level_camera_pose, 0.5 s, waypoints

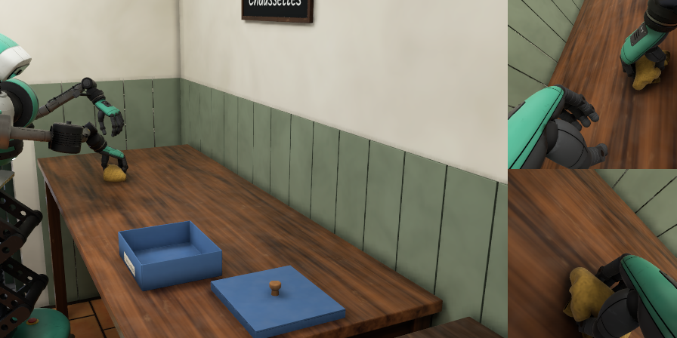R -550 646 2241, 2 100 2, 79 -3 61, 27, tips 16 21 124, 21 62 126, 4 62 125, -13 58 122, -28 60 110. L -607 509 2412, 0 100 1, -90 -1 43, 33, tips 15 -23 124, 21 -71 126, 4 -70 125, -13 -71 122, -28 -73 109. Base. Camera 661, 0 27 96, 100 -1 0
R363661810502600502579497561027t500500500i500500500m500500500r500500500l500500500 L348627853500600501410499543033t500500500i500500500m500500500r500500500l500500500 B500500500

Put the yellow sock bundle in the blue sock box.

R365644808503600502580496560020t500503500i500497500m500496500r500496500l500496499 L348627853500600501410499544033
